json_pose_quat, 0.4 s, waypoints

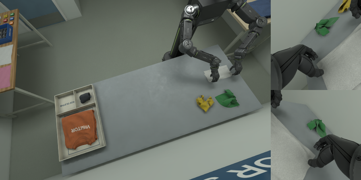R 624 -83 48, 5 0 -100, 99 11 5, 41, tips 13 13 104, 18 65 105, 3 66 105, -11 66 102, -23 67 92. L 618 124 48, 5 0 -100, -100 6 -5, 40, tips 13 -13 105, 18 -65 105, 4 -66 105, -10 -66 102, -23 -68 92. Base. Camera 945 -894 1187, -35 3 -93, 28 96 -7
{"right": {"position": [0.624, -0.083, 0.048], "rotation": [0.016, 0.666, 0.746, 0.017], "gripper": 0.041, "thumb": [0.013, 0.013, 0.104], "index": [0.018, 0.065, 0.105], "middle": [0.003, 0.066, 0.105], "ring": [-0.011, 0.066, 0.102], "little": [-0.023, 0.067, 0.092]}, "left": {"position": [0.618, 0.124, 0.048], "rotation": [0.017, -0.687, 0.727, -0.018], "gripper": 0.040, "thumb": [0.013, -0.013, 0.105], "index": [0.018, -0.065, 0.105], "middle": [0.004, -0.066, 0.105], "ring": [-0.010, -0.066, 0.102], "little": [-0.023, -0.068, 0.092]}, "base": [0.000, 0.000, 0.000]}

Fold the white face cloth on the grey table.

{"right": {"position": [0.620, -0.083, 0.051], "rotation": [0.017, 0.666, 0.746, 0.020], "thumb": [0.013, 0.012, 0.105], "index": [0.018, 0.065, 0.106], "ring": [-0.010, 0.066, 0.103]}, "left": {"position": [0.613, 0.124, 0.051], "rotation": [0.019, -0.686, 0.727, -0.020], "gripper": 0.041, "thumb": [0.013, -0.012, 0.104], "middle": [0.003, -0.066, 0.104], "ring": [-0.010, -0.066, 0.103]}}
